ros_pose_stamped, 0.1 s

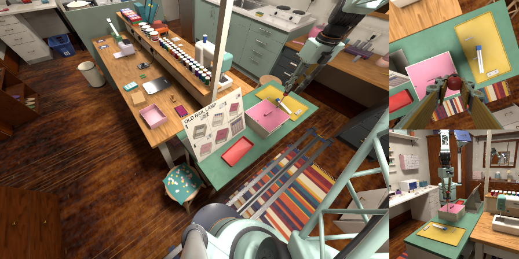R 867 63 1070, 0 0 -100, 59 -81 0, 31. Base. Camera 41 245 1565, 48 27 -83, 50 -87 0
pose: {position: {x: 0.8668, y: 0.0626, z: 1.0696}, orientation: {x: 0.951, y: 0.310, z: -0.001, w: 0.000}}
gripper: {position: 0.0315}
base: {forward: 0.0000, left: 0.0000, turn_left: 0.000}

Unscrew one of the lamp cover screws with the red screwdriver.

pose: {position: {x: 0.8651, y: 0.0635, z: 1.0666}, orientation: {x: 0.876, y: 0.482, z: -0.001, w: -0.001}}
gripper: {position: 0.0000}
